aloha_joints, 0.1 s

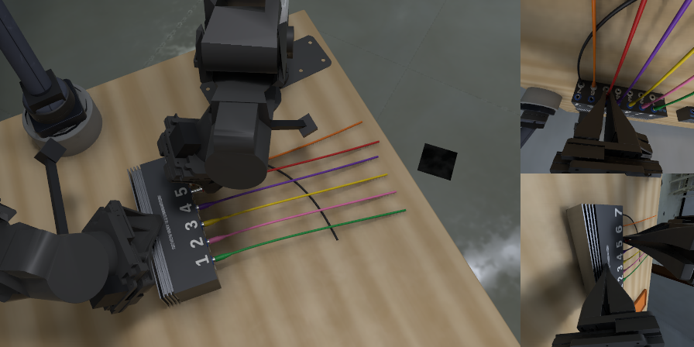R joints 49 7 126 10 63 58, 224 58 58, 1 69 -72, -1 72 69, 0. L joints 32 -20 141 45 59 -64, 208 143 39, -10 -54 -83, 98 -17 -1, 6. Camera 496 88 643, -41 17 -90, 47 88 -4
[0.567, -0.349, 2.464, 0.784, 1.035, -1.108, 0.07, 0.859, 0.131, 2.206, 0.171, 1.105, 1.008, 0.00]

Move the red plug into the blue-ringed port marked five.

[0.591, -0.349, 2.464, 0.768, 1.045, -1.087, 0.00, 0.859, 0.131, 2.206, 0.171, 1.105, 1.008, 0.00]
